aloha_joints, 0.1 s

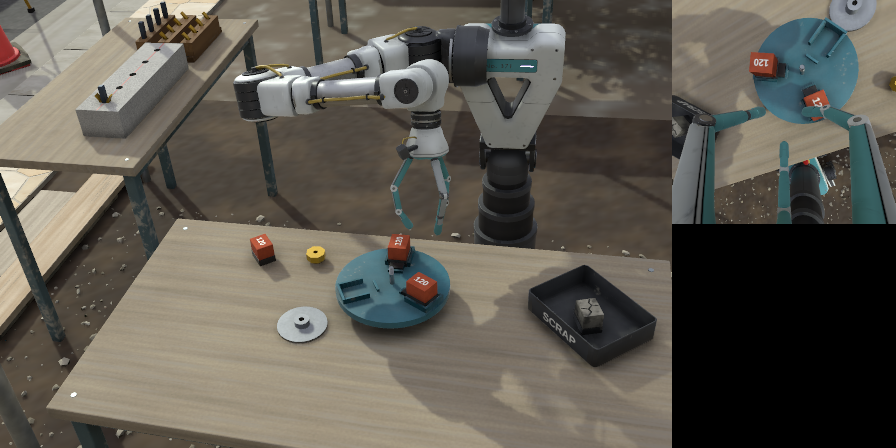R joints 101 54 -76 134 -93 95 44, 416 -135 148, 28 5 -96, -78 -57 -26, 64, tips 0 -39 200, 33 19 200, -33 19 199. Torso joints 248. Base. Camera 1722 85 1125, -77 -25 -59, -24 97 -9
[1.756, 0.951, -1.331, 2.343, -1.631, 1.657, 0.764, 0.37, 0.000, -0.039, 0.200, 0.033, 0.019, 0.200, -0.033, 0.019, 0.199, 0.248, 0.000, 0.000, 0.000]

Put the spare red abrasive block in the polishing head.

[1.751, 1.154, -1.305, 2.415, -1.596, 1.684, 0.568, 0.37, 0.000, -0.039, 0.200, 0.033, 0.019, 0.200, -0.034, 0.019, 0.200, 0.248, 0.000, 0.000, 0.000]
